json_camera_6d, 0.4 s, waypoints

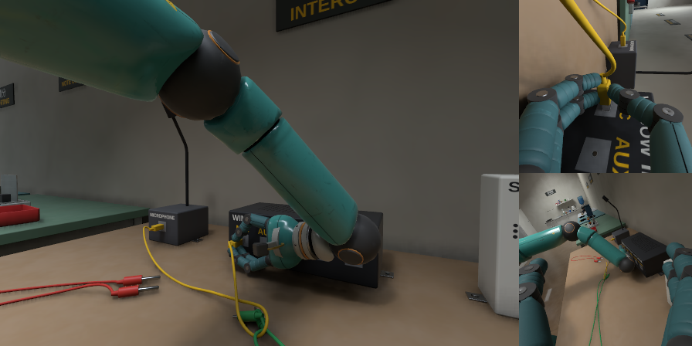R 372 -142 133, -76 5 64, 63 27 73, 126, tips 0 -75 146, 12 74 147, -12 74 147. L -44 141 509, -77 20 60, -10 -98 19, 5, tips 0 10 142, 12 -12 145, -12 -13 146. Base. Head 29 2. Camera 206, 0 -100 -3
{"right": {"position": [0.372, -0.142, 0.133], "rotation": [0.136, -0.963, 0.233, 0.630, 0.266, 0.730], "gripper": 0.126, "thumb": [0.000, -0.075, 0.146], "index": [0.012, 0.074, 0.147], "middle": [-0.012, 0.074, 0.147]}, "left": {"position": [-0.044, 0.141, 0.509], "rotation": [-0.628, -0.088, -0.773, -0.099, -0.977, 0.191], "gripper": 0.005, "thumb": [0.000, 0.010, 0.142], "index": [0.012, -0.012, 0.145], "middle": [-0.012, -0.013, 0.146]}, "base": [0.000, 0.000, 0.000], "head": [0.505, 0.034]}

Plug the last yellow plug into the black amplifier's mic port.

{"right": {"position": [0.372, -0.142, 0.133], "rotation": [0.136, -0.963, 0.233, 0.630, 0.266, 0.730], "gripper": 0.126, "thumb": [0.000, -0.075, 0.146], "index": [0.012, 0.074, 0.147], "middle": [-0.012, 0.074, 0.147]}, "left": {"position": [-0.041, 0.141, 0.515], "rotation": [-0.630, -0.086, -0.772, -0.100, -0.977, 0.190], "gripper": 0.000, "thumb": [0.000, -0.020, 0.123], "index": [0.012, 0.014, 0.131], "middle": [-0.012, 0.014, 0.131]}, "base": [0.000, 0.000, 0.000], "head": [0.505, 0.034]}
